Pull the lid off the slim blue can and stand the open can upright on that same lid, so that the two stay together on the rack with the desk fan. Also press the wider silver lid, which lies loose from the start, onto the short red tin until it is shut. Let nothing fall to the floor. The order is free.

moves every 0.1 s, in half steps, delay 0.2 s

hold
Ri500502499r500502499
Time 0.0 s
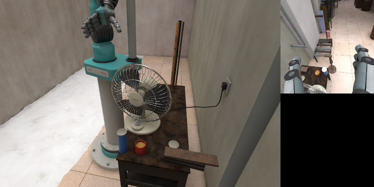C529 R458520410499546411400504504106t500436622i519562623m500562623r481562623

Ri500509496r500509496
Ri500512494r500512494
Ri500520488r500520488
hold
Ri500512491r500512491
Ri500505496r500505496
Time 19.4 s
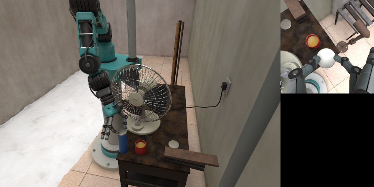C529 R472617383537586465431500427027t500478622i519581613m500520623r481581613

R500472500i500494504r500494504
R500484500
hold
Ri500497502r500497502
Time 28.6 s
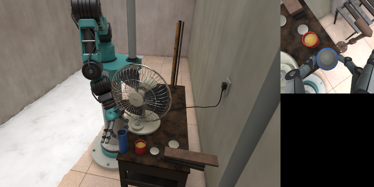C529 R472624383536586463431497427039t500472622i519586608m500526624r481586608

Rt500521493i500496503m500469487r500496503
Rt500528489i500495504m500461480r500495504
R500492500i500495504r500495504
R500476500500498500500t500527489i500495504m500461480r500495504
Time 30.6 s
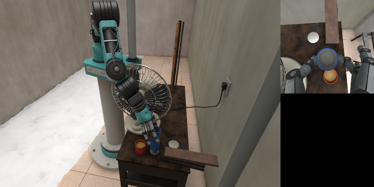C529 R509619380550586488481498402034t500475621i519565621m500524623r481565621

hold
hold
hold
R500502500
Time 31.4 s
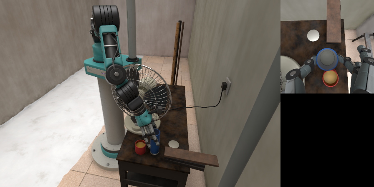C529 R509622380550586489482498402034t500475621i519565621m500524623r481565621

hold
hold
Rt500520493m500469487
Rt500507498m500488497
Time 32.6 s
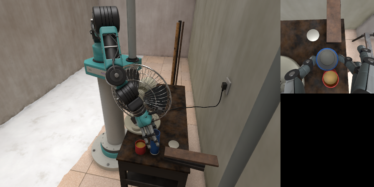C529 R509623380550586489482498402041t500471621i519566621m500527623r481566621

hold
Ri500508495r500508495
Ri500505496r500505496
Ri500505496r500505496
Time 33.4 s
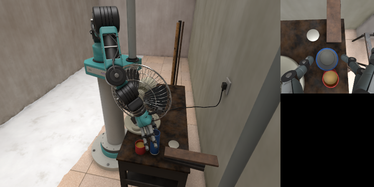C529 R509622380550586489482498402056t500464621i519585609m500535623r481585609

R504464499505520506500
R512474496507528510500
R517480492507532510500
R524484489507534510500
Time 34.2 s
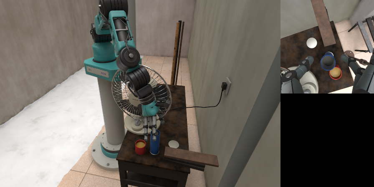C529 R514610377536591480449502414056t500464621i519586609m500535623r481586609

R542498483503534510500
R545500486502534509500
R543502487500534507500
R541504491498534507500
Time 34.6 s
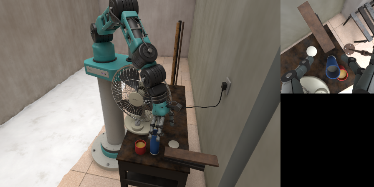C529 R523609374524594475429500430056t500464621i519586609m500535623r481586609

R539506495496534508500
R537510499496534508500
R535512503496536505500
R534514509492536503500
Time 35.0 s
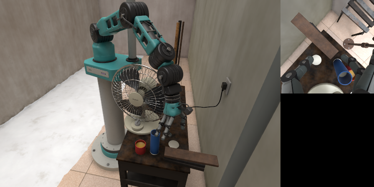C529 R531610372512595470414495450056t500464621i519586609m500535623r481586609

R531518514491534504500
R530522520490534503500
R526524521490534500500
R523526523488532501500
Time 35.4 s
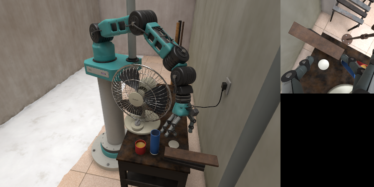C529 R538614374501593464404491474056t500464621i519586609m500535623r481586609

R518528524487532500500
R515532526486534498500
R508534524486534498500
R501538524488532497500
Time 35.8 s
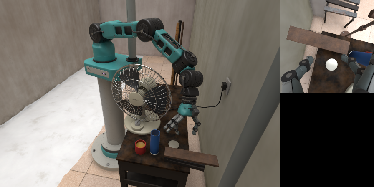C529 R542619379491590457400490500056t500464621i519586609m500535623r481586609

R497540522488532497500
R491542522488534497500
R485542524489534496500
R479538521491532494500
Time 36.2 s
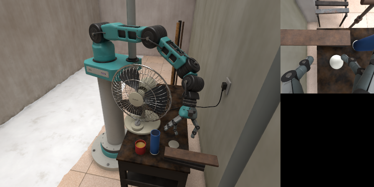C529 R543628384482586452403494525056t500464621i519586609m500535623r481586609

R476536521492530496500
R475530517495528496500
R478526514498524497500
R484520512499520496500
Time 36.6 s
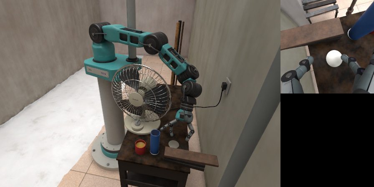C529 R538636389474583452412499547056t500464621i519586609m500535623r481586609

R489516509500516497500
R494508505
hold
R500500500
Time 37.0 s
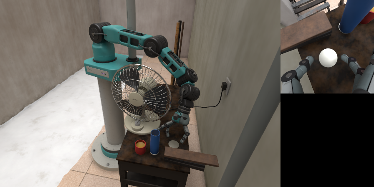C529 R534640391469584455419502559056t500464621i519586609m500535623r481586609

hold
R500502500
R503516500
R503530500
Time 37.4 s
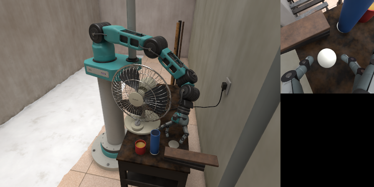C529 R534640391469584455419502559056t500464621i519586609m500535623r481586609

R501534502
R501526502
R501516502
R500506500
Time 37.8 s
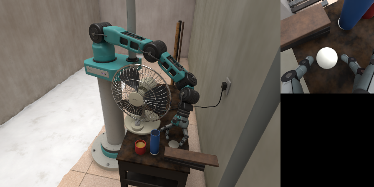C529 R535645391469584455419501559056t500464621i519586609m500535623r481586609

hold
hold
Rt500504501m500497500
Rt500507501m500493500
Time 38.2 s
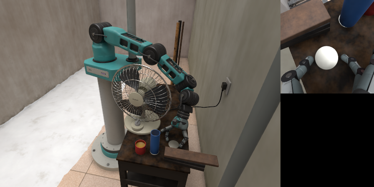C529 R535647391469584455419501559056t500464621i519586609m500535623r481586609

Rt500510500m500490500
Rt500512500m500488500
Rt500504499m500494499
Rt500513497i500497503m500481495r500497503
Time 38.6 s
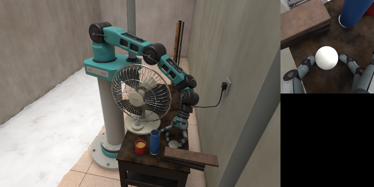C529 R535647391469584455419501559043t500470622i519586609m500528623r481586609

Rt500502500i500501500m500498500r500501500
Rt500507499i500499500m500491498r500499500
Rt500517495i500498502m500476491r500498502
Rt500526489i500496504m500462480r500496504
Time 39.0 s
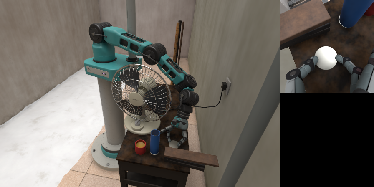C529 R535647391469584455419501559034t500474622i519586609m500523623r481586609

R500492500t500528488i500495504m500460478r500495504
R500478500i500494504r500494504
R506464495501492502500i500495504r500495504
R516456488501482504500i500494504r500494504
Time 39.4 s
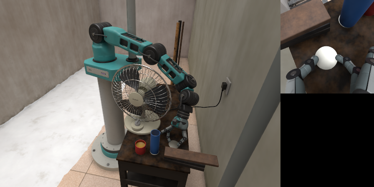C529 R535645391469584455419502559034t500475622i519580614m500523623r481580614

R526444478502474506500i500494504r500494504
R530430470504468505500i500497502r500497502
R524420462505466504500i500497502r500497502
R508418458510466503500
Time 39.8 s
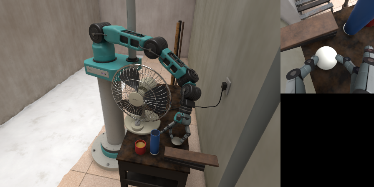C529 R539635388473583452411498546034t500475622i519574618m500523623r481574618

R493428455513466500500
R482440456514466499500
R470452460515466496500i500501499r500501499
R462460464514468495500
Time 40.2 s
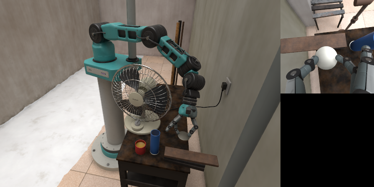C529 R540619379484587453403495522034t500475622i519572619m500523623r481572619

R456468468514468495500
R452476474512466493500i500498501r500498501
R447482480511466491500
R443486488508466491500
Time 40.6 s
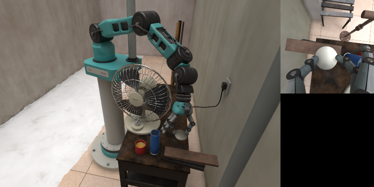C529 R532611371498591459400496497034t500475622i519572619m500523623r481572619

R439492496506466491500i500497501r500497501
R434498503501466492500
R430502511498466491500
R427504516497464490500i500497501r500497501
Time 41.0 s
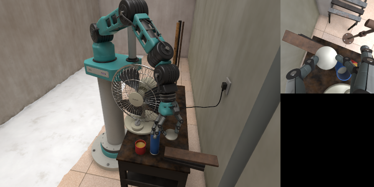C529 R520609369513593465404503472034t500475622i519569620m500523623r481569620

R426508519494466489500
R425512520491466492500
R427520523490466493500
R431526525490466493500
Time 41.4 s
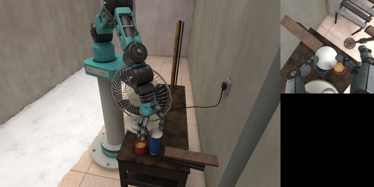C529 R504610373528590467415508448034t500475622i519566621m500523623r481566621

R442536529489466496500
R452548532489468496500
R463554534492470496500
R472552532493472498500
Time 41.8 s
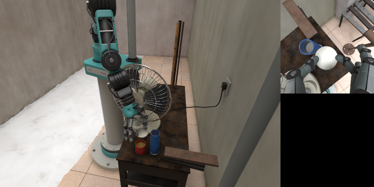C529 R491616378540586468431506428034t500475622i519566621m500523623r481566621

R482544529494476499500
R487536523496482501500
R491524514497488500500
R495512506
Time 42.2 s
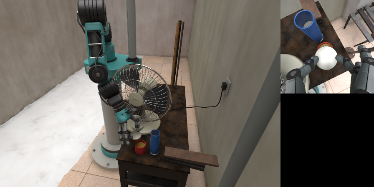C529 R485626385547584472445503416034t500475622i519566621m500523623r481566621

R498502501500498500500
hold
R500500500
R506502495
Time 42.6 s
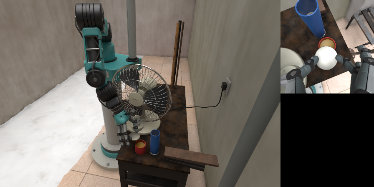C529 R485629386548584474449502414034t500475622i519566621m500523623r481566621

R519504488
R528510481
R530516480
R525520483
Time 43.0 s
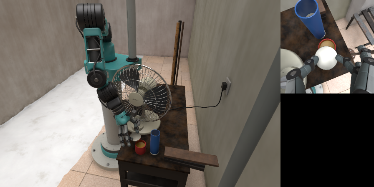C529 R487629385548584474449502414034t500475622i519566621m500523623r481566621

R513524490
R505522496
R502516499
R500514500
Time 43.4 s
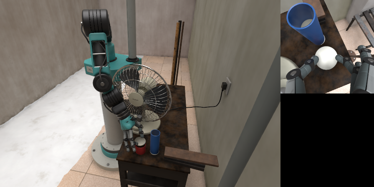C529 R491634382548584474449502414034t500475622i519566621m500523623r481566621

R500518500
R498522501
hold
hold
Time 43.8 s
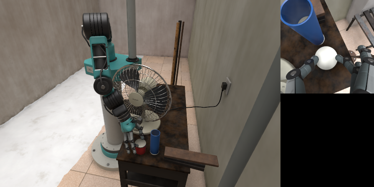C529 R491636382548583473449502414034t500474622i519566621m500523623r481566621

R500512503
R500506503
R500500503
R500494503
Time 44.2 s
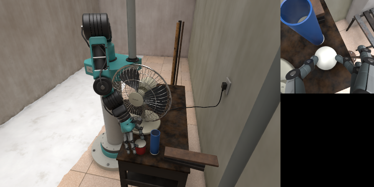C529 R491636381548583473449502414034t500474622i519566621m500523623r481566621

hold
hold
hold
hold
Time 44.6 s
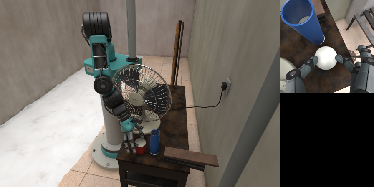C529 R491635382548584474449502414034t500474622i519566621m500523623r481566621

R500502500
R500506500
hold
hold
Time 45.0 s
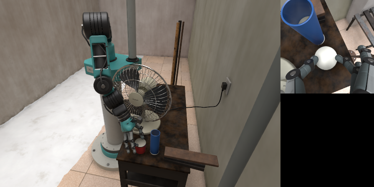C529 R491635382548584474449502414034t500474622i519566621m500523623r481566621

R500500500m500462479
R500498500t500520493i500505498m500471487r500505498
Rt500503499i500514493m500494498r500514493
Rt500491500i500516490m500511500r500516490
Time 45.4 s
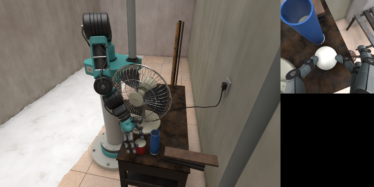C529 R491635382548584474449502414034t500474622i519566621m500523623r481566621

Rt500488500i500512492m500514500r500512492
R499496498t500488500m500516500
R500478500t500493500i500505496m500508500r500505496
R498458501t500497500i500503497m500502500r500503497
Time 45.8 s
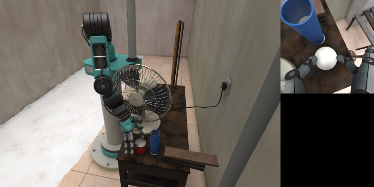C529 R491635382548584474449502414049t500467622i519580614m500531623r481580614

R488444507i500503497r500503497
R475438514i500503497r500503497
R467442520
R466452521
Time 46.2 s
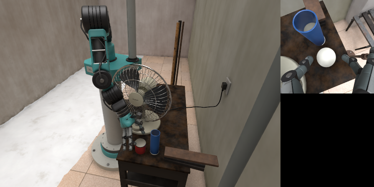C529 R489626383548584473449502414058t500463622i519583611m500536623r481583611

R469460519
R477468515
R486482508
hold
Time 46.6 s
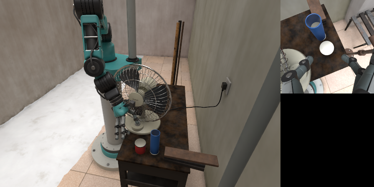C529 R483616387548584473449502414058t500463622i519586609m500536623r481586609

hold
hold
hold
hold
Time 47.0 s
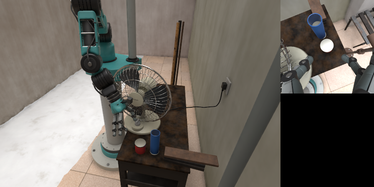C529 R482614388548584474449502414058t500463622i519586609m500536623r481586609

hold
hold
hold
hold
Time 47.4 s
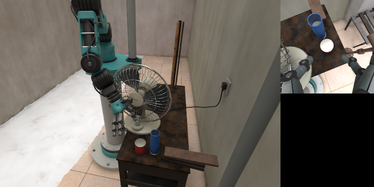C529 R482614387548584474449502414058t500463622i519586609m500536623r481586609

hold
hold
hold
hold
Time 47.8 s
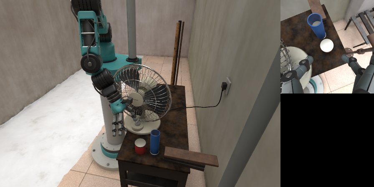C529 R482615387548584474449502414058t500463622i519586609m500536623r481586609

hold
hold
hold
hold
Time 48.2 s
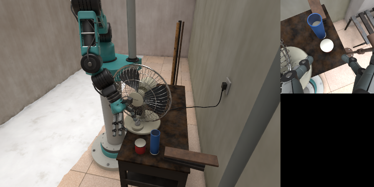C529 R482615387548584474449502414058t500463622i519586609m500536623r481586609

done
